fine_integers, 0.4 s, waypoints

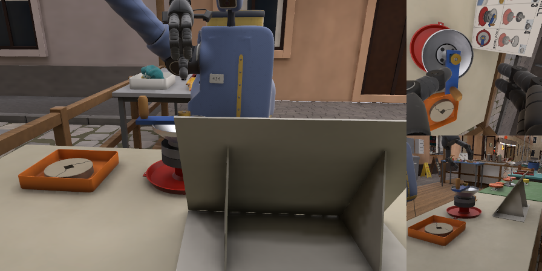R 727 -61 1114, 56 16 -81, 80 16 58, 79, tips 0 -51 177, 15 50 178, -15 50 178. Base. Camera 1488 136 1185, -93 -17 -32, -18 98 0
72706,-6084,111416,16944,20998,7041,7898,0,-5149,17684,1517,5012,17821,-1517,4986,17820,0,0,0

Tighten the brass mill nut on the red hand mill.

done
